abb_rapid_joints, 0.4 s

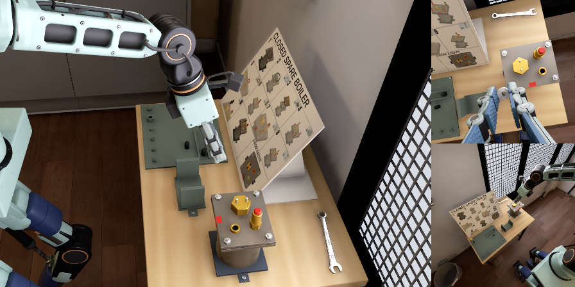R joints 71 36 82 109 -44 52 17, 539 -60 1066, 32 5 -95, 16 -99 0, 18. Torso joints 360. Base. Camera 458 -718 1735, 8 71 -70, 100 -7 5
MoveAbsJ [71.0,35.8,81.8,108.7,-43.8,52.2,17.3], vmax, fine, tool0;
g_MoveTo 17.7;
Set_torso [360.5];
Set_base [0.0,0.0,0.0];

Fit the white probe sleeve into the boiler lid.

MoveAbsJ [67.6,40.8,70.7,103.1,-48.6,49.0,17.5], vmax, fine, tool0;
g_MoveTo 0.0;
